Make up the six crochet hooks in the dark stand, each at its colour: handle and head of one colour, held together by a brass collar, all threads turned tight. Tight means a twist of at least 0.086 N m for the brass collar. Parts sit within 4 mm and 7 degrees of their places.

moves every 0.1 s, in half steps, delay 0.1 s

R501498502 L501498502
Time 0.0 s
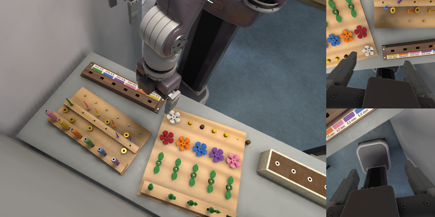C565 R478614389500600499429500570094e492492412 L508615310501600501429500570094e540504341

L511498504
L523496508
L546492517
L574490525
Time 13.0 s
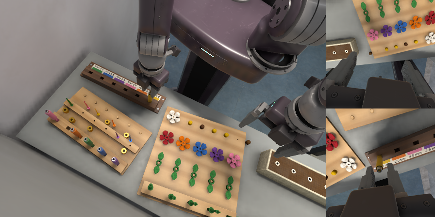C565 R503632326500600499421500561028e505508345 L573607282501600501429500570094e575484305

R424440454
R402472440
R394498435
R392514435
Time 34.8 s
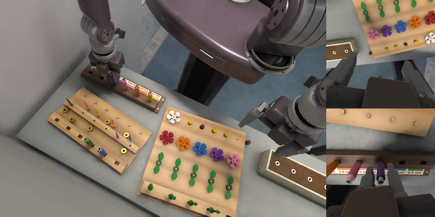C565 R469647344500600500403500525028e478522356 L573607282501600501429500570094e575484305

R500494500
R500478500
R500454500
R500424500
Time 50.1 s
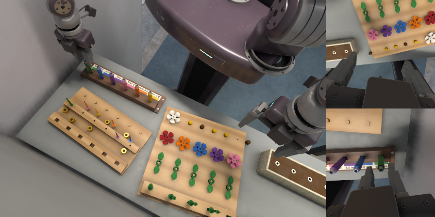C565 R446632355500600500407500536031e470512371 L573607282501600501429500570094e575484304

R544428435500556500500
R558466412502564499500
R563500399502564499500
R566522396499564498500
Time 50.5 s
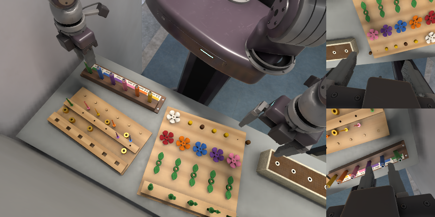C565 R457624338499600501430499571031e481506364 L573607282501600500429500570094e575484305

R568528395497566499500
R569530397497566499500
R569530397498564501500
R569530397498564501500
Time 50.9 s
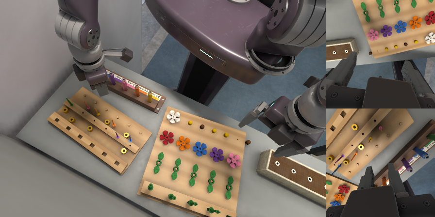C565 R471630317499600501469499595031e487513349 L573607282501600500429500570094e575484305

R569530397497566499500
R569532401497566499500
R563534408496564500500
R546534430496564500500
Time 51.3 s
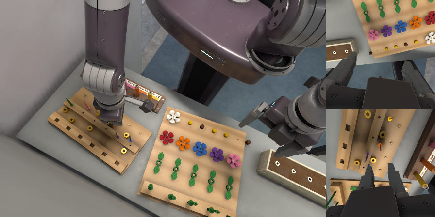C565 R484636296499600501515499599031e495524336 L573607281501600501429500570094e575484305

R529532457497560499500
R514522481498540501500
hold
hold
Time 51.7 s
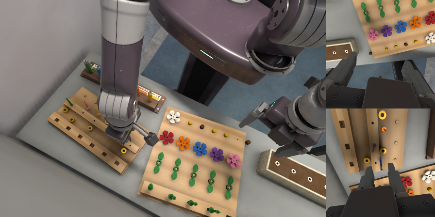C565 R488641290499600501543500590031e497529332 L573607281501600501429500570094e575484305

hold
hold
R501508502
R502520504
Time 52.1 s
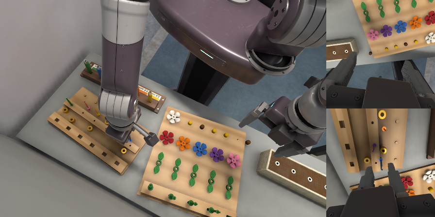C565 R488642290500600500543500590031e497530332 L573607281501600501429500570094e575484304

R502532504
R502538504
R499540503
R499540503
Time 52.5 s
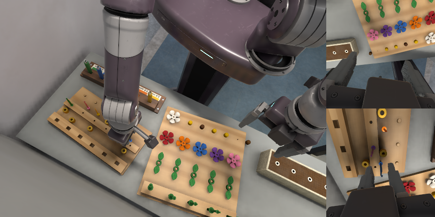C565 R489649290500600501543500590031e496536330 L573607281501600501429500570094e575484304

R499530503
R502518504
R501506502
hold
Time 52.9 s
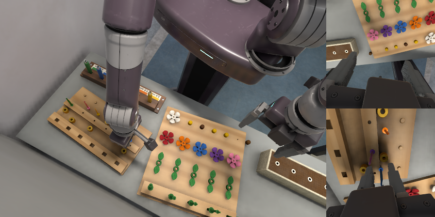C565 R489654290500600501543500590031e496540328 L573607281501600501429500570094e575484304

hold
R499498503499500498470
hold
hold
hold
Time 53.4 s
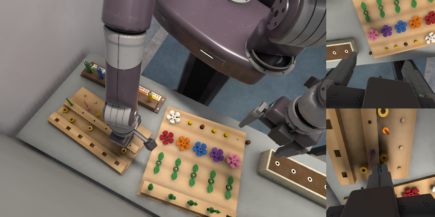C565 R488654290500600500543500590004e496540328 L573607281501600501429500570094e575484304

hold
hold
R502478504
R500452504
R495424513
